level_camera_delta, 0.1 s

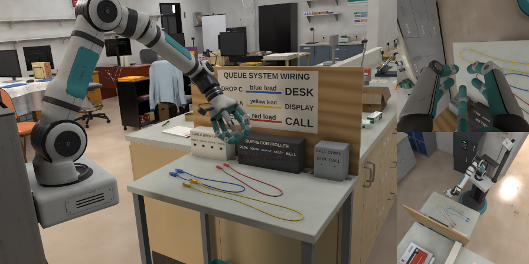R 106 359 1168, 43 79 -44, 17 40 90, 38, tips 0 -27 147, 26 -8 146, 16 22 146, -16 22 146, -26 -8 146. Base. Camera 1467, -2 28 96, 100 7 0

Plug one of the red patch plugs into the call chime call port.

R500504512512514499499t500500500i500500500m500500500r500500500l500500500 B500500500
